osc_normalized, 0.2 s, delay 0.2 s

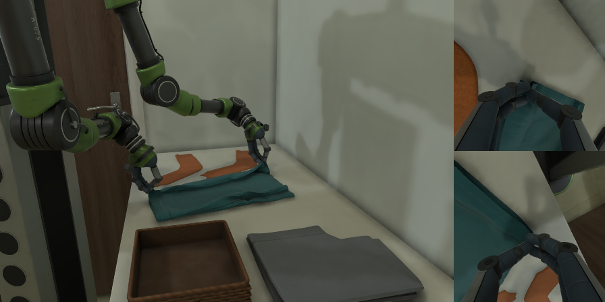R 132 198 49, 3 18 -98, -99 17 0, 0, tips 0 -2 140, 12 3 143, -12 5 144. L 492 476 60, 31 -14 -94, 67 -66 33, 0, tips 0 4 141, 12 -8 144, -12 -8 144. Base. Camera 523 -778 469, -13 95 -28, 99 13 -3

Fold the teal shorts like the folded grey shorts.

[0.007, -0.008, 0.026, 0.011, 0.001, -0.009, 1.00, 0.000, 0.000, 0.000, 0.000, 0.000, 0.000, 0.000, 0.000, 0.000, 0.017, -0.032, 0.062, 0.005, -0.002, 0.000, 1.00, 0.000, 0.000, 0.000, 0.000, 0.000, 0.000, 0.000, 0.000, 0.000, 0.000, 0.000, 0.000]
